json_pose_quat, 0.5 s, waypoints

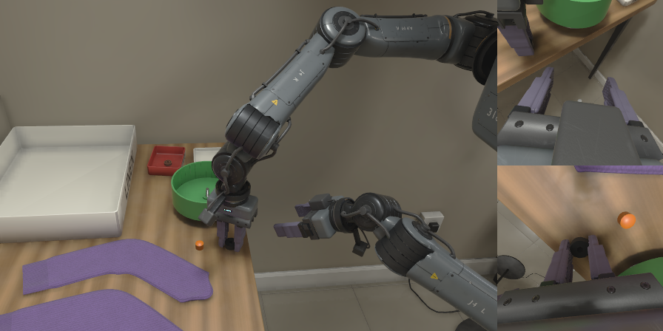R 606 -82 20, 0 1 -100, 86 -50 0, 26. L 471 -94 57, 55 -62 -57, -75 -67 0, 75. Base. Camera 716 547 649, -18 -81 -56, -98 18 5
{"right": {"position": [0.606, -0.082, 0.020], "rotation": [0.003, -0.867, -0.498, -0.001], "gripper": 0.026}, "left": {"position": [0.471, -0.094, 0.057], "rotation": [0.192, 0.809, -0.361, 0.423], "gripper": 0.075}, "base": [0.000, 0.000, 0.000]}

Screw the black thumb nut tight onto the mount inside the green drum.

{"right": {"position": [0.622, -0.127, 0.100], "rotation": [-0.053, -0.815, -0.565, -0.117], "gripper": 0.000}, "left": {"gripper": 0.074}, "base": [0.000, 0.001, 0.000]}
